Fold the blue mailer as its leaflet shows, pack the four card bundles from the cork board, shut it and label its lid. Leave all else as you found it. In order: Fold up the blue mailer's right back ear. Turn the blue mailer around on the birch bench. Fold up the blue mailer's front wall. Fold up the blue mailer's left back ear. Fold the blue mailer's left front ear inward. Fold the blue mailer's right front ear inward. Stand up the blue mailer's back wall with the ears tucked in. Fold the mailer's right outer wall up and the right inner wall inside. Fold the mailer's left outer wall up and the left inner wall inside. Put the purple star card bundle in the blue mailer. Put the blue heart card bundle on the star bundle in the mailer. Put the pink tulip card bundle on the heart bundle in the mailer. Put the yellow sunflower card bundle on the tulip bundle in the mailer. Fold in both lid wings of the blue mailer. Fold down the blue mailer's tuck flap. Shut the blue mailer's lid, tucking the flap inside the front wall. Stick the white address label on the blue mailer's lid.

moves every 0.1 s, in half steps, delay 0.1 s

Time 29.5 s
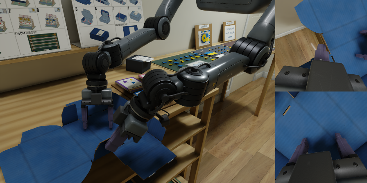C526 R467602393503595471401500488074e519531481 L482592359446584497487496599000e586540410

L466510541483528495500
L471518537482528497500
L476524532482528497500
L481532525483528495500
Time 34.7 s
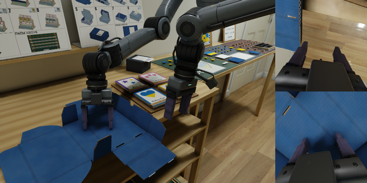C526 R467602393503596471401500488074e519531481 L532591396490599491573514567070e594489364

L486560477
L472534464
L460512460e480498511
L449500468e469492517
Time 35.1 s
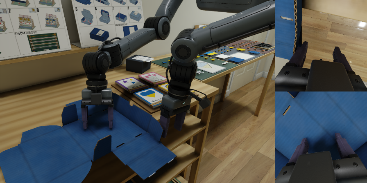C526 R467602393503595470401500488074e519531481 L527603390490599491573513567070e591496367

L443500480
L440494497
L441488514
L446484529
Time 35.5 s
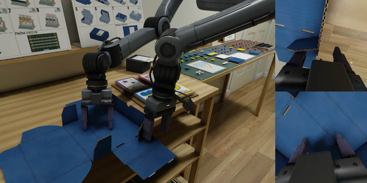C526 R467602393503595470401500488074e518531481 L514601387490599491573513567070e583496373

L454484542
L463482550505500495500
L472482554512500488500
L485488538510500490500
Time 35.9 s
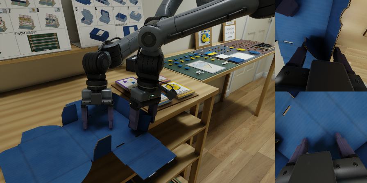C526 R467602393503595470401500488074e518531481 L504597396493600494574509567070e573495381

L497496516
hold
L504502501500500500460
L504502503500500500460
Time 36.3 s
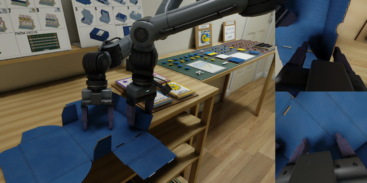C526 R467602393503595470401500488074e519531481 L502596399496600497574505567070e569495385

L504502503500500500460
hold
L504502501500500500460
L504502501500500500490
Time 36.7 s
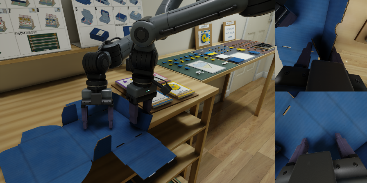C526 R467602393503595470401500488074e519531481 L502596399496600497574505567041e569495385

L504502501500500500490
L504502501500500498490
L502502502500500498490
L501502504500500500490
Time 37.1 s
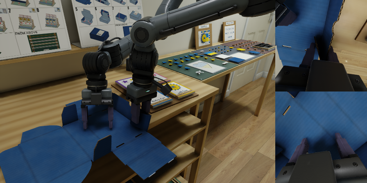C526 R467602393503595470401500488074e518531481 L502596399497600497574505567037e569495385

L504502503500500500490
L504502501500500500492
L504502503500500500493
L504502503500500500490
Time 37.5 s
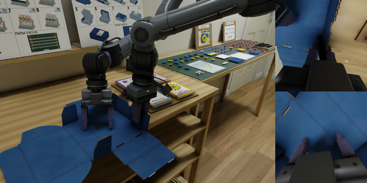C526 R467602393503595470401500488074e519531481 L502596399496600496574505567020e569495385

L504502503502500498493
L505502505502502498487
hold
L504502503500500500500
